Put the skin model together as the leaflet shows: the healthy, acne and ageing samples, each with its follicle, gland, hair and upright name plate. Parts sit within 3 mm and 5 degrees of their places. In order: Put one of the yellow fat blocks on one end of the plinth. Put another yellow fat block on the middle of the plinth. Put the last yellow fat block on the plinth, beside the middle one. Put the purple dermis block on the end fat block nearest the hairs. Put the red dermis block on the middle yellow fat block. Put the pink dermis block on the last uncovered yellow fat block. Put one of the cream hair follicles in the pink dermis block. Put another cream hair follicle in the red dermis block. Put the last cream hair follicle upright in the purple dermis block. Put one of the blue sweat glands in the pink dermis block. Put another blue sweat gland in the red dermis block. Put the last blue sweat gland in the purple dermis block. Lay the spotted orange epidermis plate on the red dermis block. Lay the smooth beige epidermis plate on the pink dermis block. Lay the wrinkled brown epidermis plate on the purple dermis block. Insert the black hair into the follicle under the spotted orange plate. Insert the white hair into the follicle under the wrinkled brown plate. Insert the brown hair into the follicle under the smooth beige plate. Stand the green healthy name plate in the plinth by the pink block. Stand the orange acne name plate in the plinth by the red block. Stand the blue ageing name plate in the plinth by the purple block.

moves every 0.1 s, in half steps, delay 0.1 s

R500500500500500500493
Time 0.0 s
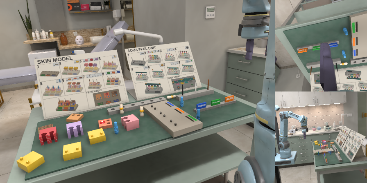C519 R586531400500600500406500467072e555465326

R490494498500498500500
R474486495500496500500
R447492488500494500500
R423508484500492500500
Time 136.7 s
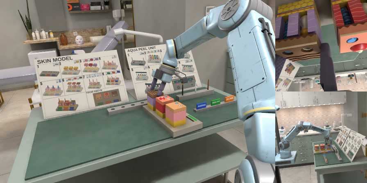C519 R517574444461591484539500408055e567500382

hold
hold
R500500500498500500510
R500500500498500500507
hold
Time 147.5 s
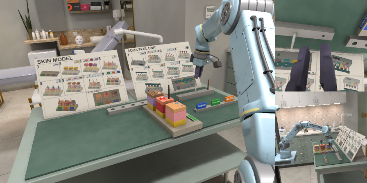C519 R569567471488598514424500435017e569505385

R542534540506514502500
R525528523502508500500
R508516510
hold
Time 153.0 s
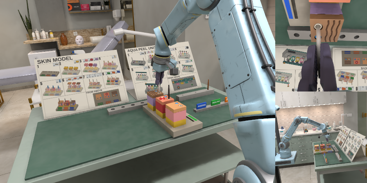C519 R518563449486597518421500438005e547484367

R498510500
R500510500
R500510500
R500510500
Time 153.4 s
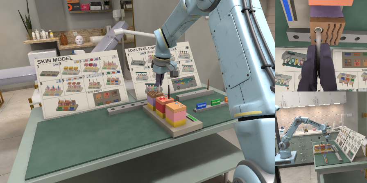C519 R518565449486597518421500438005e547484367

R500510500
R500510500500500500509
R500510500
R500510500
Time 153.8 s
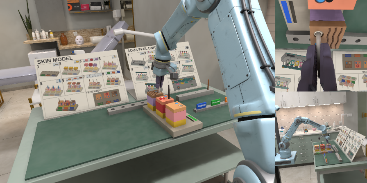C519 R518567449486597518421500438006e547485368

R500510500
R500508500
hold
hold
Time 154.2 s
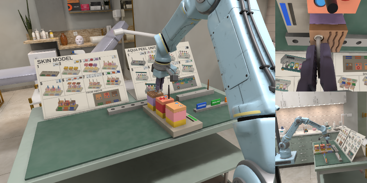C519 R518569449486597518421500438006e546485369

R500500500500500500511
hold
hold
hold
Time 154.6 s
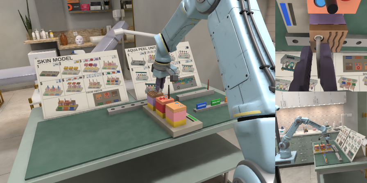C519 R518569449486597518421500438017e546485369

hold
R498498498
R496494496
R496478498
R498458500
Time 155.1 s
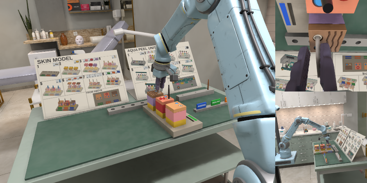C519 R517568449486597518421500438017e546484368

R500430500
R504412502
R531426513502504502500
R565458525504508502500
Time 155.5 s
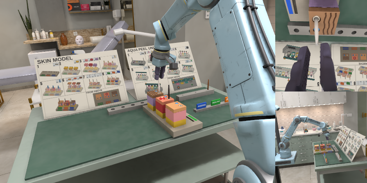C519 R518552449486597518421500438017e547481364

R592492536506510504500
R602518539506512506500
R606532541506512506500
R604534539508512504500
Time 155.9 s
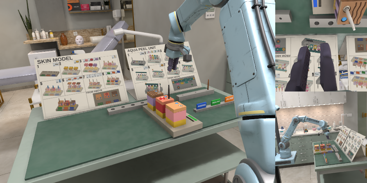C519 R538552457484596524416500445017e556484366

R602532539508512504500
R606532541508512504500
R604532539506512504500
R602532539508512504500
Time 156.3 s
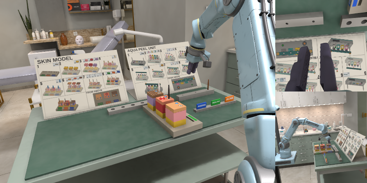C519 R561559465484594530412500453017e567490372

R606534541508512504500
R606532539508512504500
R596532536508512502500
R584532532506510502500
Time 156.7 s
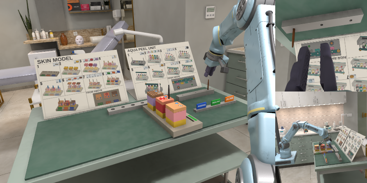C519 R584566474485592537408500461017e578500378

R559532523504506502500
R537530514504504500500
R514518505
R504508502
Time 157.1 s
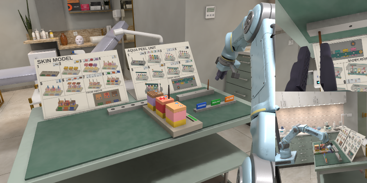C519 R595573478486590540406501465017e583506381

hold
hold
R493500518
R486502537
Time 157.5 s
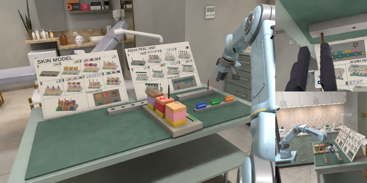C519 R595573479486590541406501465017e583508382

R482506547
R484504549
R480502553
R478506553
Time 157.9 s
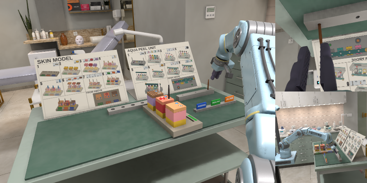C519 R591574490486590540406501465017e579520391

R486520541
R489534529
R495544514500502500500
R498548504
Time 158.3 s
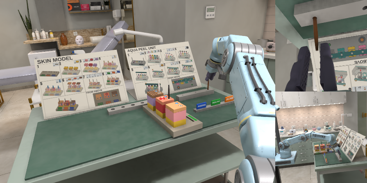C519 R589580497486591540406501465017e576532397

R504540502500500500500
R506526502
R504514502
hold
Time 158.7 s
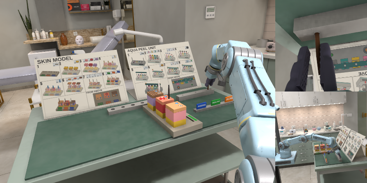C519 R589587497486591540406501465017e577534397

hold
R500500500500500500483
hold
hold
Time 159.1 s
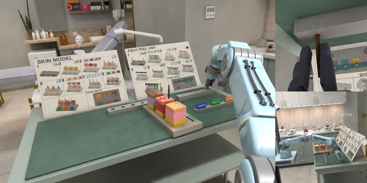C519 R589587497486591540406501465006e577534397

hold
hold
hold
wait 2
R500478500
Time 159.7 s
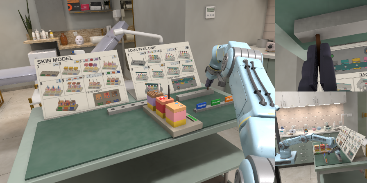C519 R589587497486591540406501465005e577534397

R500454500
R498428496
R496418492
R489436484
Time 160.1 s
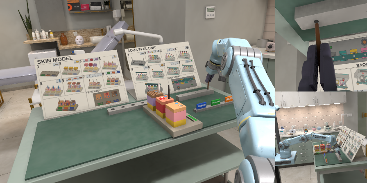C519 R589576497486591540406501465005e576531397

R483470475
R481488469
R480488467
R479490469
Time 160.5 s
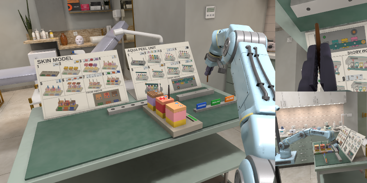C519 R586569491486591540406501465005e575516390

R476490467500498500500
R468490453
R461490440e496426448
R453490428498498500500
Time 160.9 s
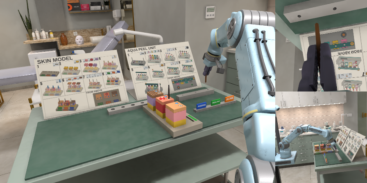C519 R579566483486590540406501465005e574502381

R446488416
R438488409500498500500
R437488403500498500500
R439488405
